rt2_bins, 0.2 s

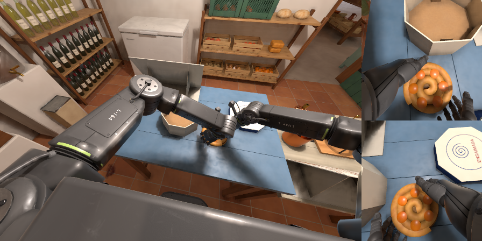R 499 -127 56, -28 65 -71, 68 -39 -63, 24, tips 57 73 72, 27 105 94, 5 115 99, -17 107 94, -37 90 82. L 474 -96 56, 57 -42 -71, 23 -75 63, 24, tips 58 -74 72, 26 -105 94, 5 -115 99, -18 -108 94, -38 -89 82. Base. Camera 126 12 599, 58 11 -81, 18 -98 0

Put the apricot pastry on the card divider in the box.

0 128 128 130 134 132 128 182 128 128 128 128 128 128 128 128 128 128 128 128 128 128 128 128 128 130 121 124 128 182 128 128 128 128 128 128 128 129 128 128 128 128 128 128 128 128 128 128
